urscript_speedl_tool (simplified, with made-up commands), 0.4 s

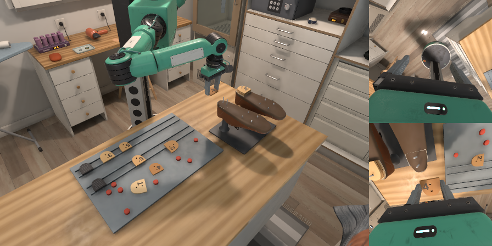R 121 587 903, 0 100 0, -73 0 -68, 50. L 232 426 1558, 0 100 0, -12 0 -99, 110. Base. Camera 797, 0 65 76, 100 0 0

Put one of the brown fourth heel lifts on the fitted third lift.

right: speedl(in_tool([0.053, -0.220, -0.062, 0.00, 0.00, -0.01]), a=5)
right: rq_move(163)
left: speedl(in_tool([0.000, 0.000, 0.000, 0.00, 0.00, 0.00]), a=5)
left: rq_move(0)
set_base([0.000, 0.000, 0.000])
